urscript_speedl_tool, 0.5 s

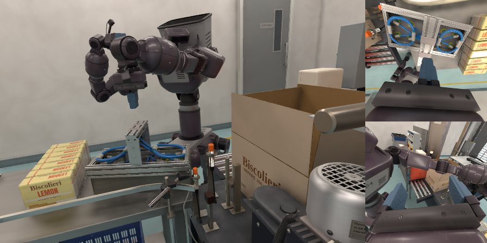R -277 -98 1174, 97 8 -22, -18 -36 -92, 94. L -172 135 691, 1 100 1, -100 1 4, 0. Camera 433, -2 29 96, 100 8 0

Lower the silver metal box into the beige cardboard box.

speedl(in_tool([0.000, 0.000, 0.000, 0.00, 0.00, 0.00]), a=5) # right
rq_move(0) # right
speedl(in_tool([0.002, 0.001, 0.035, 0.00, 0.00, 0.00]), a=5) # left
rq_move(146) # left
